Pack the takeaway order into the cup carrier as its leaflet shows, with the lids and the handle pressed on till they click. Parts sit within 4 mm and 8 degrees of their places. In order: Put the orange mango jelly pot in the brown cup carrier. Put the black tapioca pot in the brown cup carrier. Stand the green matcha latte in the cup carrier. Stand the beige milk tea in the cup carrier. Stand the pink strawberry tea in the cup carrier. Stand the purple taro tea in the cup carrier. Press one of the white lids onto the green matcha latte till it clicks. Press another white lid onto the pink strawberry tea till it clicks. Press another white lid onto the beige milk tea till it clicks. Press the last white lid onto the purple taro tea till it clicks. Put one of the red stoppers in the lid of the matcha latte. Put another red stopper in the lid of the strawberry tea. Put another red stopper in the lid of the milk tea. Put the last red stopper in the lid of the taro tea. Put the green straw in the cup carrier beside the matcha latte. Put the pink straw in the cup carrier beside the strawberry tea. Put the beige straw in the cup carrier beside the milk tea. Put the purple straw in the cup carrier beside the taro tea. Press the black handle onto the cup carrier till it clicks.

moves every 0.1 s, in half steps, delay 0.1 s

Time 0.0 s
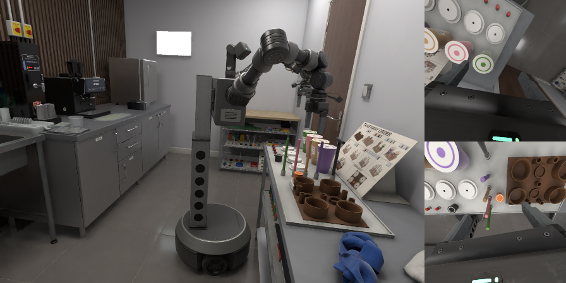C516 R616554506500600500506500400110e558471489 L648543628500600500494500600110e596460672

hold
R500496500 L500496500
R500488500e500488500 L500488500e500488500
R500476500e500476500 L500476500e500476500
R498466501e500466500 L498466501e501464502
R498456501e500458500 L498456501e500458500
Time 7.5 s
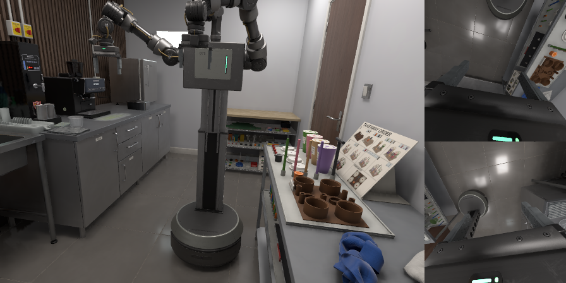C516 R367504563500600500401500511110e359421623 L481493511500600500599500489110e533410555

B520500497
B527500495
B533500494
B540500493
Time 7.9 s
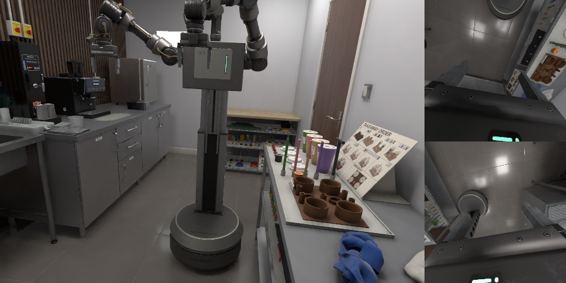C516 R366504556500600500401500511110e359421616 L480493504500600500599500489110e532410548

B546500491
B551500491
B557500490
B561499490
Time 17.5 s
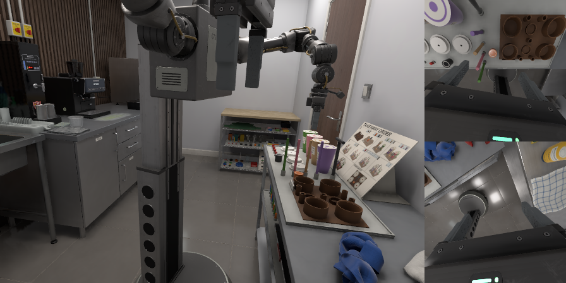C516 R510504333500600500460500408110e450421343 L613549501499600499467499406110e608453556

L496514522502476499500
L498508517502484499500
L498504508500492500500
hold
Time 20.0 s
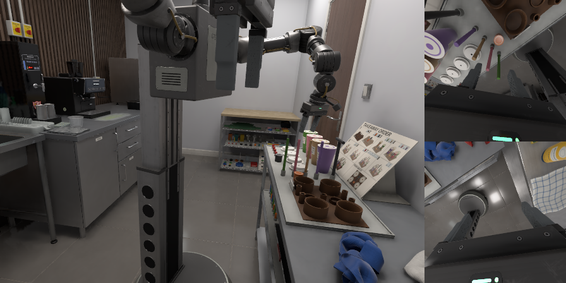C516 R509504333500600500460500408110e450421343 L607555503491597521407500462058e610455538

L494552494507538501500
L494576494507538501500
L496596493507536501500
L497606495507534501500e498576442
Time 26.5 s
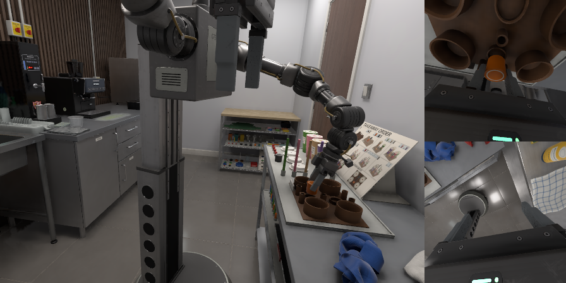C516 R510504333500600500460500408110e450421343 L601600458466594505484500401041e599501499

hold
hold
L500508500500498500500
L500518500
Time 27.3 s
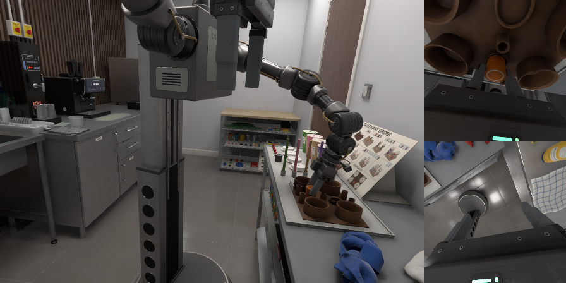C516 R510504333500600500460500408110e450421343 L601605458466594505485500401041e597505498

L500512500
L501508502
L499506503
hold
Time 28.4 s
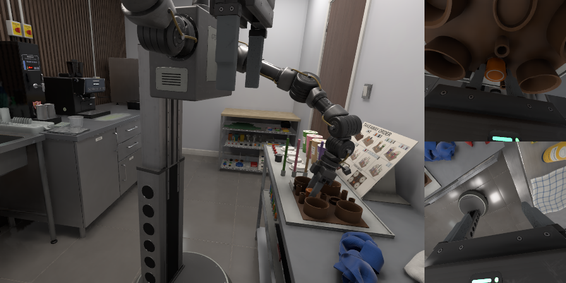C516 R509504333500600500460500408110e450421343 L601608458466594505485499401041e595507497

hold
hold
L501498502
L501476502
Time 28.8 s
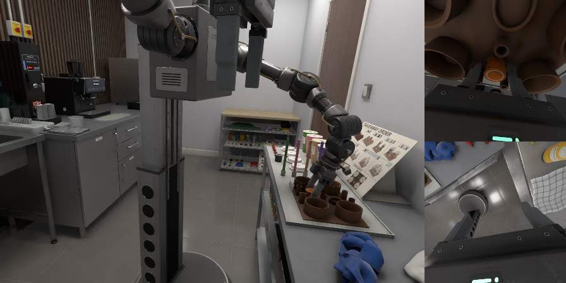C516 R510504333500600500460500408110e450421343 L601608458466594505485500401058e595507497

L499446503
L499416512
L500398525
L502396546501500497500e549418578
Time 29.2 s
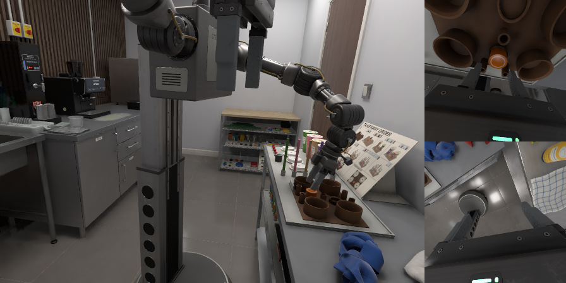C516 R510504332500600500460500408110e450421343 L601596459467594505485499401058e600500502

L501404565499500494500e547418593
L500416584501500493500e536428605
L500426593499500494500e528434607
L501432599499500494500e520426605
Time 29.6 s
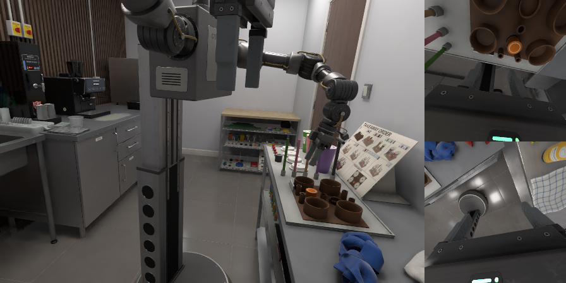C516 R509504333500600500460500408110e450421343 L601577473472596504485500401058e610485521

L498436603499500494500
L499442605500500491500
L499452609500500491500
L501462613500500491500
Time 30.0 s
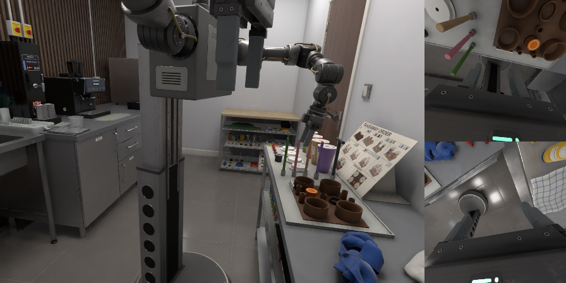C516 R509504333500600500460500408110e450421343 L601564494478598503485500401058e612472544

L500474615500500491500
L501488620500500491500
L500502618500500491500e463492617
L500518615500500491500
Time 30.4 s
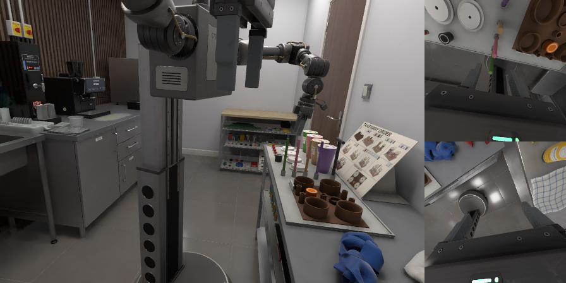C516 R510504333500600500460500408110e450421343 L601560521486599502485500401058e605467574

L500534611500500491500
L500550606500500491500
L501562599498500492500
L502572592498500492500
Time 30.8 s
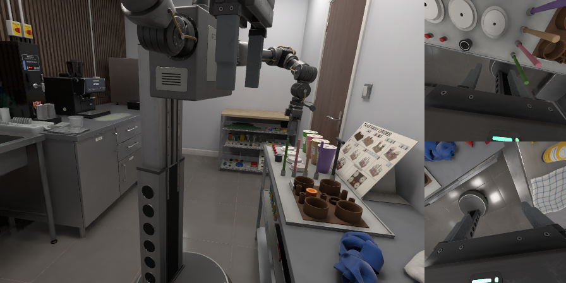C516 R509504333500600500460500408110e450421343 L601569542492600501485500401058e595473594

L502580588500500491500
L500584584500500491500
L501582579500500491500
L501574570500500491500
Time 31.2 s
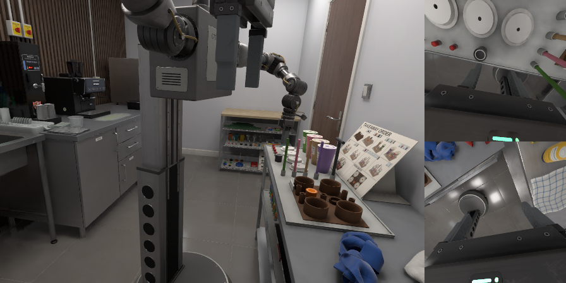C516 R510504333500600500460500408110e450421343 L602584558496600501485500401058e588479603

L501564556499500494500
L499548537
L500536518
L501518506
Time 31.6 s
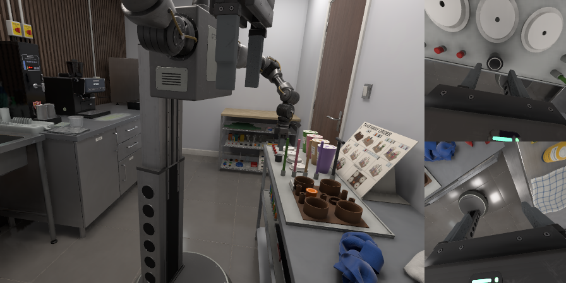C516 R509504333500600500460500408110e450421343 L602596568499600500485500401058e582484608

L500506500
hold
L500500500499500498500
L500500500
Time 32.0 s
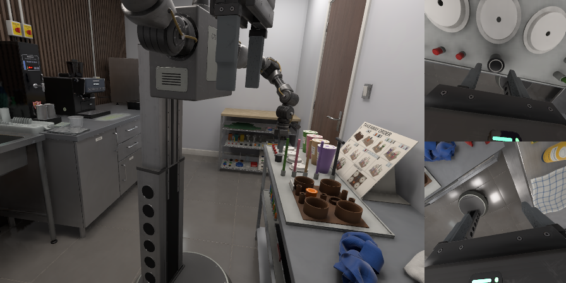C516 R510504333500600500460500408110e450421343 L602598568500600500485500401058e582485608

hold
hold
hold
L500518500
L500538500
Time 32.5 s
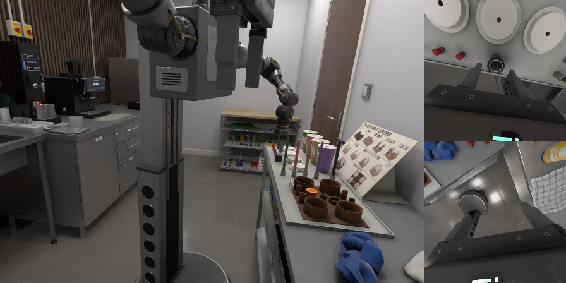C516 R510504333500600500460500408110e450421343 L602598568500600500485500401058e582485608

L500548500
L501544497
L499530498
L499518498500500500478
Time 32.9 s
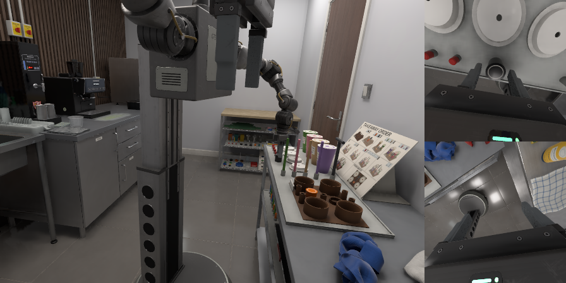C516 R510504333500600500460500408110e450421343 L602606568500600500485500401058e585490605

L498508501
L500504500
L500502500
hold
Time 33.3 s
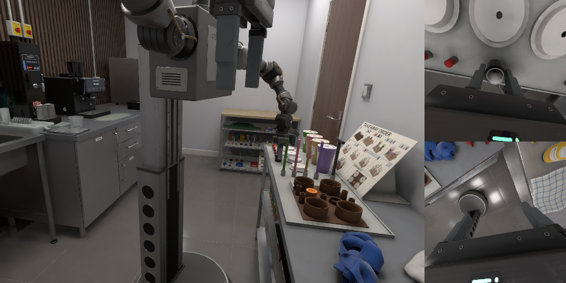C516 R509504333500600500460500408110e450421343 L602609568500600500485500401042e585491604

hold
hold
L500502500500500500490
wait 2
L502474495
L503444485
L510418463
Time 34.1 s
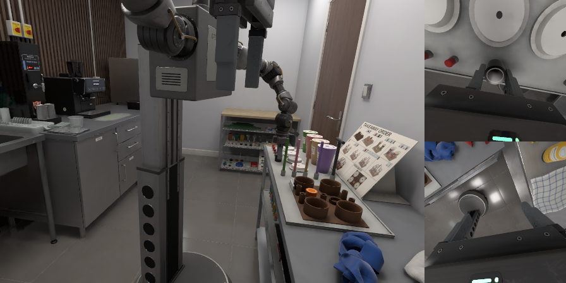C516 R510504333500600500460500408110e450421343 L602607568500600500485500401042e585490604

L511410444
L513408432
L517410425
L517410425
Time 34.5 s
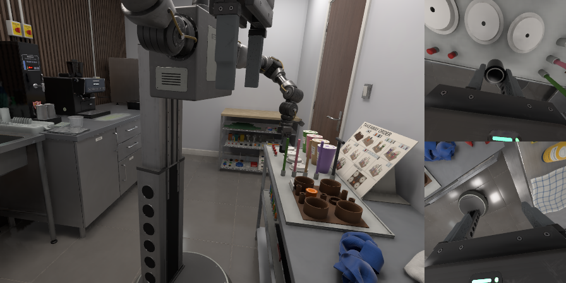C516 R509504333500600500460500408110e450421343 L604590558501600500485500401042e586484604

L517410425
L516412424
L517414421
L516420416e545442431
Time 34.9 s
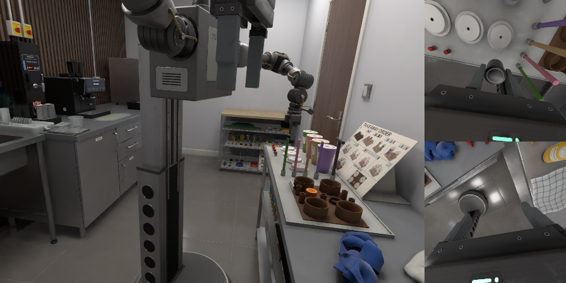C516 R510504333500600500460500408110e450421343 L607571542500600500485500401042e594477596

L517430409e546432416
L521444400e546434399
L523460395e541452394
L525484389e537476392
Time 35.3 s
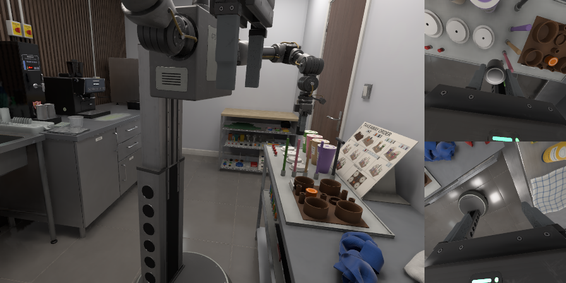C516 R509504333500600500460500408110e450421343 L612556521500600500485500401042e605462573

L525506389
L523528390
L521544396
L521558403
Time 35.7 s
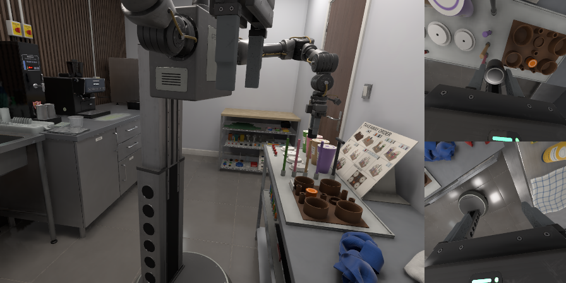C516 R509504333500600500460500408110e450421343 L616557502500600500485500401042e610463556

L521566407
L520572410
L519576413
L518578415
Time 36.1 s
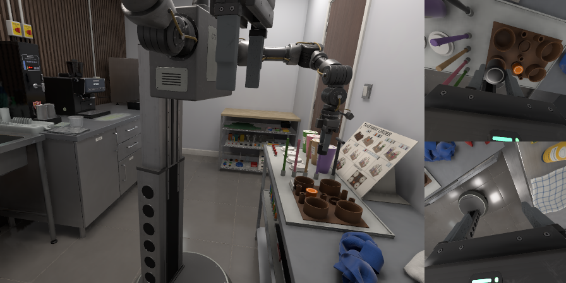C516 R510504333500600500460500408110e450421343 L620570482499600500485500401042e612473535

L519578417
L518578420
L519576424
L515570435
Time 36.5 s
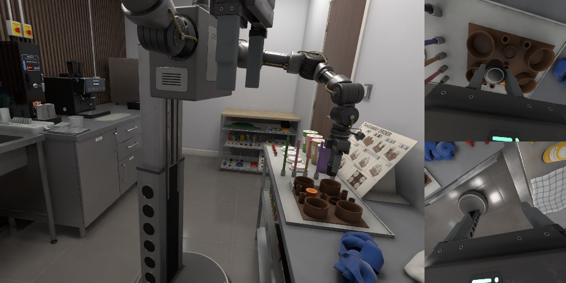C516 R510504333500600500460500408110e450421343 L624586464499600500485500401042e608485514

L511560453
L507546476
L503532494
L501518502
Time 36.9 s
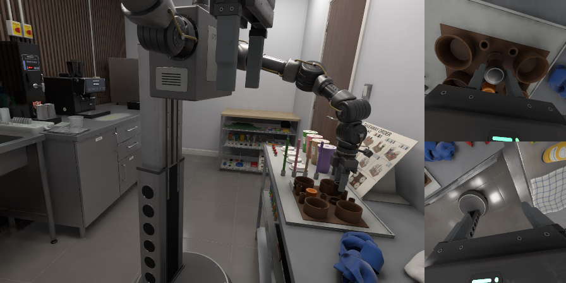C516 R509504332500600500460500408110e450421343 L626599453500600500485500401042e599497498

L502506504
hold
hold
hold
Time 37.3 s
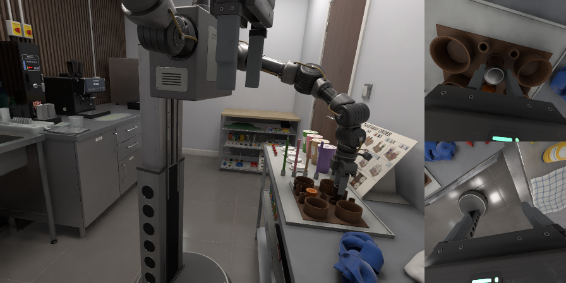C516 R510504333500600500460500408110e450421343 L626601454500600500485500401042e599498498

L499508503
L500518504
L499526503
L500526500
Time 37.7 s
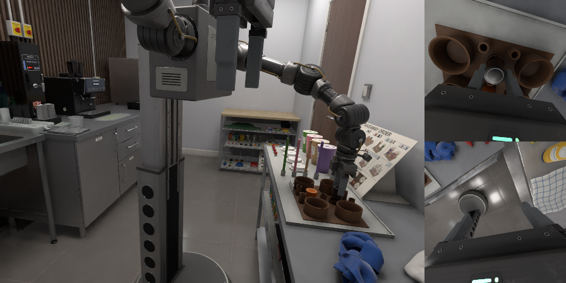C516 R509504333500600500460500408110e450421343 L626602454500600500485500401042e599499498

L499522498
L500518500
L500512500
L501508502
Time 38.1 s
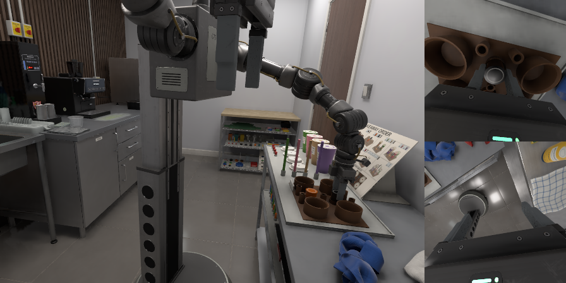C516 R510504333500600500460500408110e450421343 L626607454500600500485500401042e596503496

L500504500
hold
hold
L500504500500500500516
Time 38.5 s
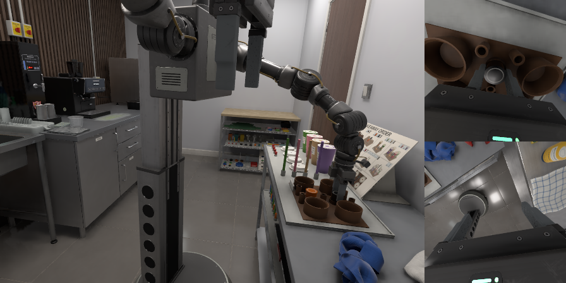C516 R509504333500600500460500408110e450421343 L626608454500600500485500401042e596504496

hold
hold
hold
L500500500
hold
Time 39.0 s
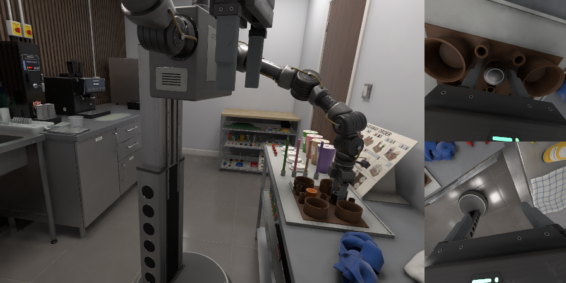C516 R510504333500600500460500408110e450421343 L626608454500600500485500401058e595505496

L498492501
L501470502
L504442507
L507418526501498497500
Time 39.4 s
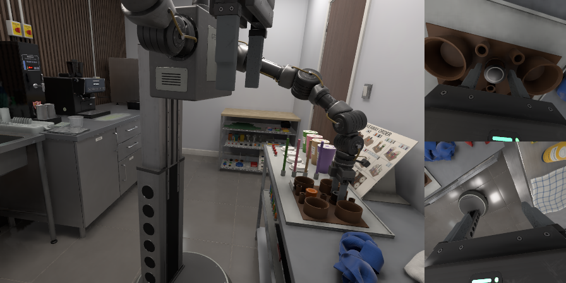C516 R509504333500600500460500408110e450421343 L626606454500600500485500401058e597503497

L508406545501496497540
L512402561499494498540
L513404568498494496540
L514408569500494496540e529424584
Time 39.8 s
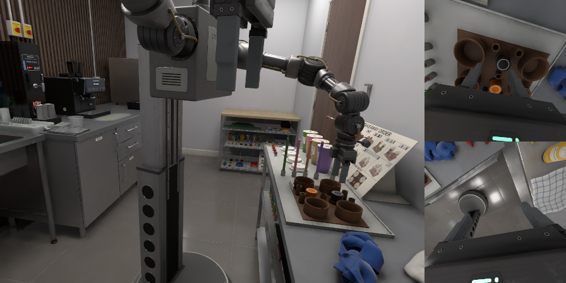C516 R510504332500600500460500408110e450421343 L628588462502600500487500401060e606488511

L515408571501492497500e521430582
L516412577501492497500e515436587
L518422584501492497500e509442588
L519436594500492496500
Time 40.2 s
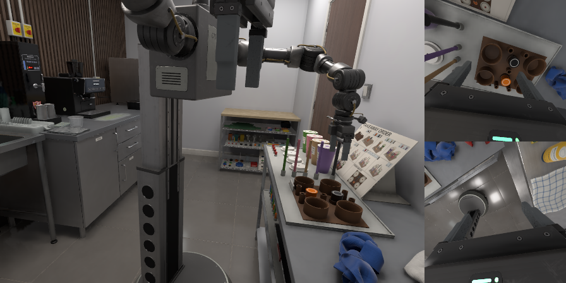C516 R510504333500600500460500408110e450421343 L631569476506600499492500400100e611474529

L522446601500492496500
L522462609501490493500
L523476610501490493500
L525488614501488493500
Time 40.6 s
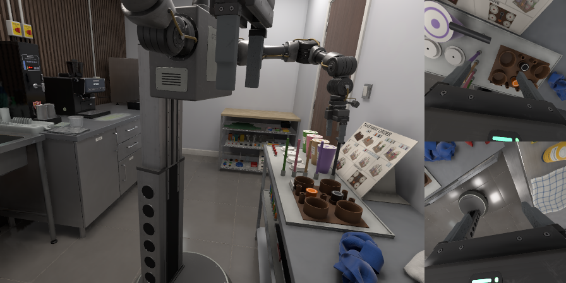C516 R510504333500600500460500408110e450421343 L636557499511599500499500400100e610465555

L526496616501488493500
L526500616501490493500e473498594
L525502614501490493500e469498587
L524502612501490493500e466502584
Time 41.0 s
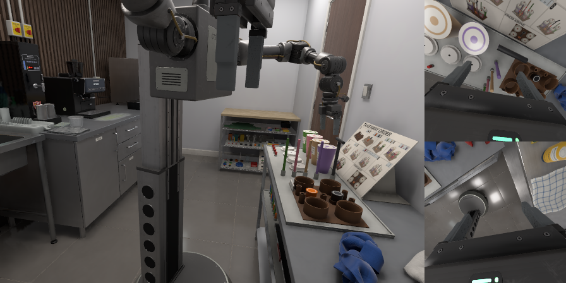C516 R510504333500600500460500408110e450421343 L641556520515599501506500400100e607465570

L523506615501490493500e462506582
L524506612502490492500
L525510614502490492500
L525512614502488492500
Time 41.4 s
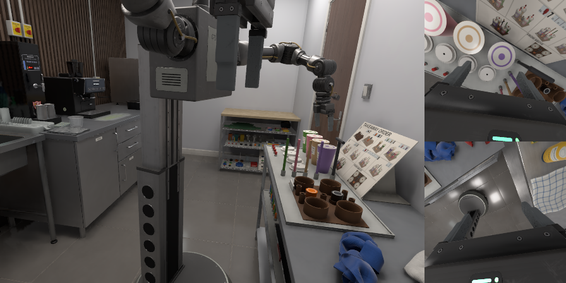C516 R509504333500600500460500408110e450421343 L645558543520598503513500401100e599466587

L524516617502488492500
L523516615502490492500
L524516612502490492500
L524516612502490492500
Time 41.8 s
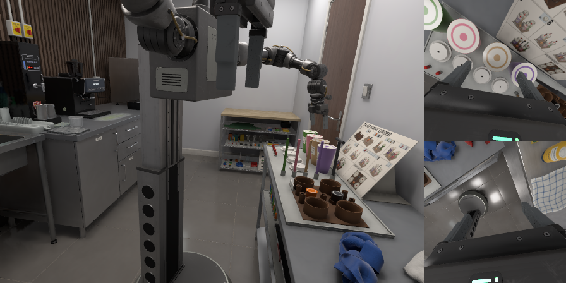C516 R510504333500600500460500408110e450421343 L651561570526596506521500402100e589471602

L524516612502490492500e467510536
L523518615502488492500e470506529
L524518612502488490500
L523518610502488490500
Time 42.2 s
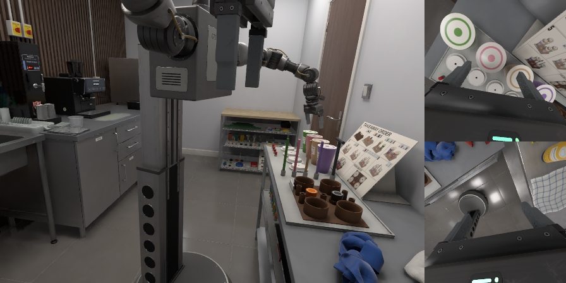C516 R510504333500600500460500408110e450421343 L655564590530595509528500404100e584472607

L523516606502490492500
L520518593503492494500
L515518574502494495500
L510520544
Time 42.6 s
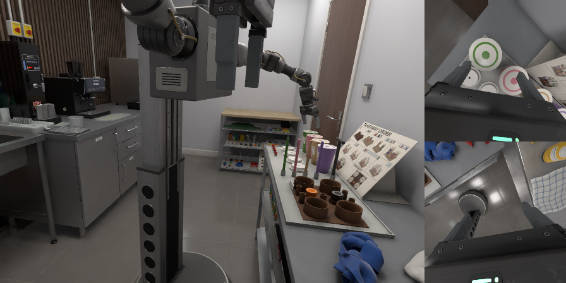C516 R509504333500600500460500408110e450421343 L660568612534593513535500406100e581475610

L504518520502498499500
L500512504
L500504500
hold
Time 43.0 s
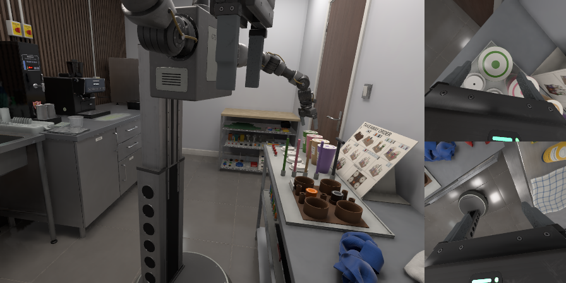C516 R510504333500600500460500408110e450421343 L661571618535593514536500407100e582477609

hold
L508522502
L516544505
L519554506
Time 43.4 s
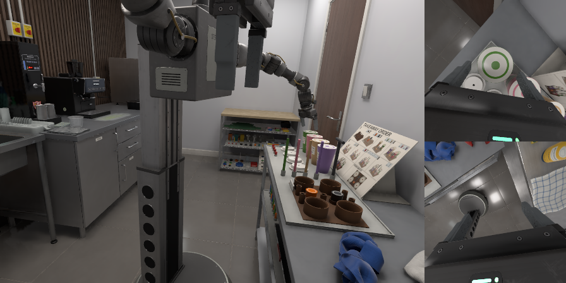C516 R509504333500600500460500408110e450421343 L662574619535593514536500407100e583478608

L519550506
L514536504
L508520502499500498482
L503508501
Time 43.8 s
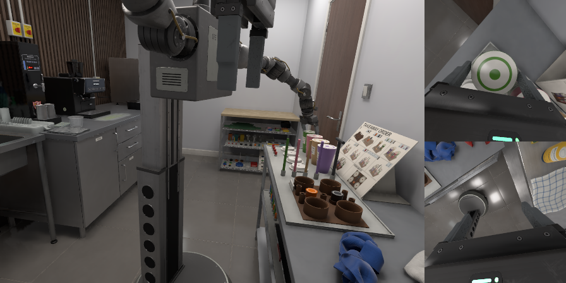C516 R510504333500600500460500408110e450421343 L666583619535593514536500407100e589485601

L501504502
hold
hold
hold
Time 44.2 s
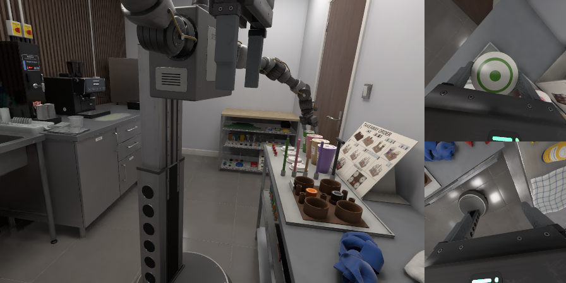C516 R509504333500600500460500408110e450421343 L666584620535593514536500407090e589486601

L500502500500500500490
hold
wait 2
L500472500
L500440500
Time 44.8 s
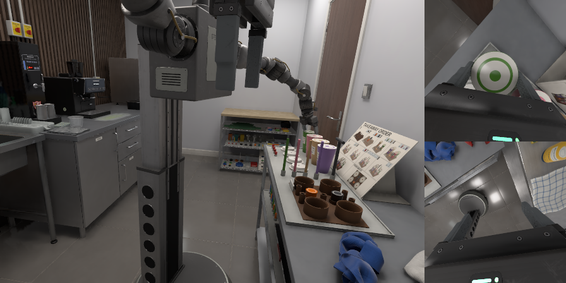C516 R510504333500600500460500408110e450421343 L666583620535593514536500407090e589485601

L502404499
L497382499
L497370499
L499372498
